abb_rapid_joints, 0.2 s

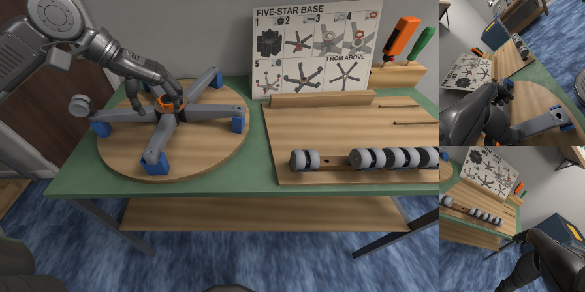R joints 126 88 -61 127 -79 104 -140, 327 -360 255, 1 0 -100, 100 0 1, 96, tips 15 -12 123, 21 106 124, 4 106 125, -13 107 122, -28 104 102. L joints 109 77 -75 106 115 -79 -28, 442 319 166, 3 3 -100, -50 87 1, 67, tips 15 -6 124, 21 -88 125, 4 -88 125, -13 -88 122, -27 -90 109. Torso joints 175. Base. Head 22 39. Camera 158 32 433, 60 29 -74, 37 -93 -6
T_ROB_R: MoveAbsJ [126.2,88.2,-61.3,127.5,-79.5,104.1,-139.5], vmax, fine, tool0;
T_ROB_R: g_MoveTo 96.0;
T_ROB_R: Set_thumb [15.0,-12.0,123.1];
T_ROB_R: Set_index [21.1,105.7,124.2];
T_ROB_R: Set_middle [4.0,106.3,125.3];
T_ROB_R: Set_ring [-12.5,106.7,121.6];
T_ROB_R: Set_little [-28.1,104.4,102.2];
T_ROB_L: MoveAbsJ [109.1,77.4,-74.7,106.3,114.8,-79.1,-28.3], vmax, fine, tool0;
T_ROB_L: g_MoveTo 66.9;
T_ROB_L: Set_thumb [15.0,-5.9,124.1];
T_ROB_L: Set_index [20.8,-87.7,125.4];
T_ROB_L: Set_middle [3.6,-88.0,125.5];
T_ROB_L: Set_ring [-13.0,-87.5,121.9];
T_ROB_L: Set_little [-27.1,-89.7,108.7];
Set_torso [174.7];
Set_base [0.0,0.0,0.0];
Set_head [21.8,38.7];

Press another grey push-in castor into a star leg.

T_ROB_L: MoveAbsJ [107.7,71.2,-74.5,111.0,111.3,-74.7,-20.0], vmax, fine, tool0;
T_ROB_L: g_MoveTo 66.5;
T_ROB_L: Set_thumb [15.0,-6.2,124.2];
T_ROB_L: Set_index [20.8,-87.5,125.4];
T_ROB_L: Set_middle [3.7,-87.9,125.5];
T_ROB_L: Set_ring [-13.0,-87.7,121.9];
